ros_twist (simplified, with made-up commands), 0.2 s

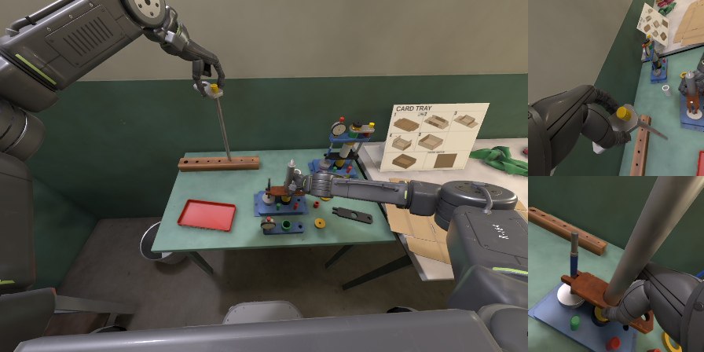R 535 -121 109, 2 36 -93, 100 0 2, 34, tips 13 14 105, 19 61 105, 4 61 105, -8 34 49, -18 33 44. L 624 112 470, -1 0 -100, -70 72 0, 35, tips 12 -14 105, 19 -61 105, 6 -61 105, -8 -36 47, -18 -35 43. Base. Head -3 50. Camera 132 -4 687, 64 -3 -77, -5 -100 0

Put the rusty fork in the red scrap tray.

right_twist: {linear: {x: 0.000, y: 0.000, z: 0.000}, angular: {x: 0.00, y: 0.00, z: 0.00}}
right_gripper: {position: 0.020}
right_thumb: {thumb_x: 0.000, thumb_y: 0.000, thumb_z: 0.000}
right_index: {index_x: 0.000, index_y: 0.000, index_z: 0.000}
right_middle: {middle_x: 0.000, middle_y: 0.000, middle_z: 0.000}
right_ring: {ring_x: 0.001, ring_y: 0.004, ring_z: -0.008}
right_little: {little_x: -0.002, little_y: 0.005, little_z: -0.003}
left_twist: {linear: {x: 0.000, y: 0.000, z: 0.000}, angular: {x: 0.00, y: 0.00, z: 0.00}}
left_gripper: {position: 0.020}
left_thumb: {thumb_x: 0.000, thumb_y: 0.000, thumb_z: 0.000}
left_index: {index_x: 0.000, index_y: 0.000, index_z: 0.000}
left_middle: {middle_x: 0.000, middle_y: 0.000, middle_z: 0.000}
left_ring: {ring_x: 0.000, ring_y: 0.000, ring_z: 0.000}
left_little: {little_x: 0.000, little_y: 0.000, little_z: 0.000}
cmd_vel: {linear: {x: 0.000, y: 0.000}, angular: {z: 0.00}}
head: {pan: 0.00, tilt: 0.00}
